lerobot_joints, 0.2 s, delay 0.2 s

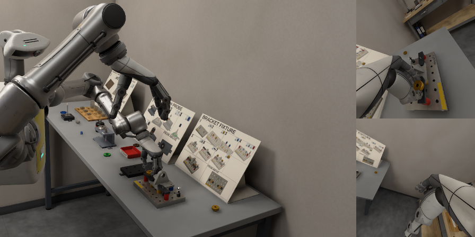R joints 12 109 36 103 -72 95 -153, 400 -395 541, 0 0 -100, 100 0 0, 104, tips 9 -10 133, 25 112 135, 7 113 135, -11 113 131. L joints 59 74 -81 128 50 -38 34, 551 206 81, 0 1 -100, -66 75 0, 21, tips 15 -30 134, 26 -69 136, 6 -66 135, -11 -47 60. Torso joints 769. Base. Camera 276 -1263 815, 24 92 -31, 97 -23 7
{"right_j1.pos": 11.9, "right_j2.pos": 109.5, "right_j3.pos": 36.4, "right_j4.pos": 103.4, "right_j5.pos": -72.4, "right_j6.pos": 95.5, "right_j7.pos": -152.8, "right_grip.pos": 100, "right_thumb_x.pos": 8.8, "right_thumb_y.pos": -10.0, "right_thumb_z.pos": 133.1, "right_index_x.pos": 24.9, "right_index_y.pos": 112.3, "right_index_z.pos": 134.9, "right_middle_x.pos": 6.5, "right_middle_y.pos": 112.7, "right_middle_z.pos": 135.3, "right_ring_x.pos": -11.4, "right_ring_y.pos": 113.1, "right_ring_z.pos": 131.3, "left_j1.pos": 58.5, "left_j2.pos": 73.9, "left_j3.pos": -80.9, "left_j4.pos": 128.3, "left_j5.pos": 50.2, "left_j6.pos": -37.8, "left_j7.pos": 34.3, "left_grip.pos": 20, "left_thumb_x.pos": 15.2, "left_thumb_y.pos": -30.2, "left_thumb_z.pos": 134.1, "left_index_x.pos": 25.9, "left_index_y.pos": -68.6, "left_index_z.pos": 135.8, "left_middle_x.pos": 6.1, "left_middle_y.pos": -66.0, "left_middle_z.pos": 134.9, "left_ring_x.pos": -10.8, "left_ring_y.pos": -46.7, "left_ring_z.pos": 59.8, "t1.pos": 769.4, "forward.pos": 0.0, "left.pos": 0.0, "turn_left.pos": 0.0}

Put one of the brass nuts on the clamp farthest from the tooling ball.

{"right_j1.pos": 14.7, "right_j2.pos": 109.5, "right_j3.pos": 33.8, "right_j4.pos": 103.6, "right_j5.pos": -72.2, "right_j6.pos": 95.6, "right_j7.pos": -152.6, "right_grip.pos": 100, "right_thumb_x.pos": 8.8, "right_thumb_y.pos": -9.9, "right_thumb_z.pos": 133.1, "right_index_x.pos": 24.9, "right_index_y.pos": 112.2, "right_index_z.pos": 134.9, "right_middle_x.pos": 6.5, "right_middle_y.pos": 112.7, "right_middle_z.pos": 135.4, "right_ring_x.pos": -11.4, "right_ring_y.pos": 113.0, "right_ring_z.pos": 131.4, "left_j1.pos": 71.9, "left_j2.pos": 71.9, "left_j3.pos": -86.9, "left_j4.pos": 118.4, "left_j5.pos": 102.5, "left_j6.pos": -35.5, "left_j7.pos": -31.6, "left_grip.pos": 6, "left_thumb_x.pos": 15.2, "left_thumb_y.pos": -48.0, "left_thumb_z.pos": 129.1, "left_index_x.pos": 24.1, "left_index_y.pos": -56.7, "left_index_z.pos": 132.1, "left_middle_x.pos": 6.2, "left_middle_y.pos": -61.6, "left_middle_z.pos": 133.2, "left_ring_x.pos": -11.6, "left_ring_y.pos": -46.1, "left_ring_z.pos": 60.4, "t1.pos": 769.7, "forward.pos": -0.1, "left.pos": 0.0, "turn_left.pos": 0.0}
